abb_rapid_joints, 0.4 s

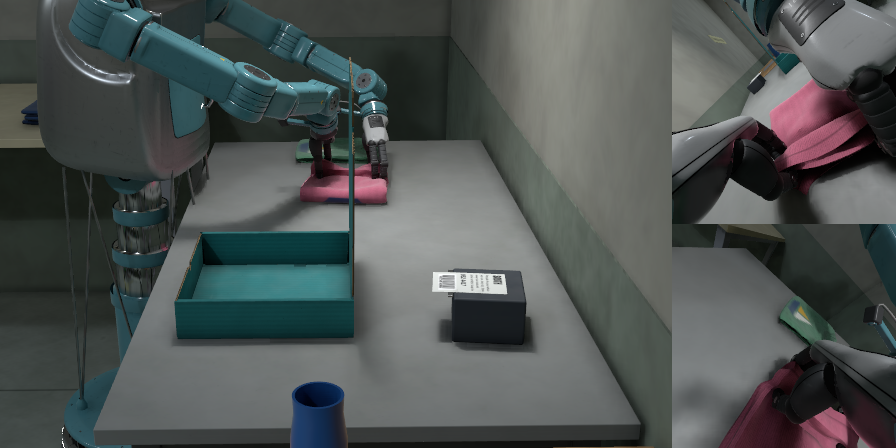R joints 68 -6 -94 67 76 -49 -23, 384 160 17, 1 -10 -100, -8 99 -10, 10, tips 17 41 118, 20 62 122, 4 71 123. L joints 54 45 -68 80 99 -43 -56, 509 187 19, 5 -12 -99, -37 92 -13, 18, tips 16 -37 120, 20 -67 124, 4 -73 124. Torso joints 331. Base. Camera 841 -1893 681, -19 92 -35, 98 20 -1
T_ROB_R: MoveAbsJ [67.8,-5.9,-93.8,67.4,75.8,-49.4,-23.3], vmax, fine, tool0;
T_ROB_R: g_MoveTo 9.9;
T_ROB_R: Set_thumb [16.7,41.3,118.1];
T_ROB_R: Set_index [20.4,61.8,122.1];
T_ROB_R: Set_middle [3.9,70.7,122.9];
T_ROB_L: MoveAbsJ [53.6,44.9,-68.1,79.8,99.4,-43.2,-55.6], vmax, fine, tool0;
T_ROB_L: g_MoveTo 17.8;
T_ROB_L: Set_thumb [16.5,-37.0,120.2];
T_ROB_L: Set_index [20.3,-66.8,123.8];
T_ROB_L: Set_middle [3.9,-72.7,123.6];
Set_torso [330.7];
Set_base [0.0,0.0,0.0];

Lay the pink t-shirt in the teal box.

T_ROB_R: MoveAbsJ [67.9,-5.5,-93.7,67.6,76.1,-49.9,-23.5], vmax, fine, tool0;
T_ROB_R: g_MoveTo 18.0;
T_ROB_R: Set_thumb [15.6,31.2,122.5];
T_ROB_R: Set_index [20.6,66.0,124.0];
T_ROB_R: Set_middle [3.9,68.2,124.0];
T_ROB_L: MoveAbsJ [54.1,44.7,-69.3,79.2,101.3,-41.9,-57.1], vmax, fine, tool0;
T_ROB_L: g_MoveTo 20.8;
T_ROB_L: Set_thumb [15.3,-29.5,123.1];
T_ROB_L: Set_index [20.9,-67.5,124.5];
T_ROB_L: Set_middle [3.9,-69.6,124.8];
Set_base [0.0,-0.1,0.0];
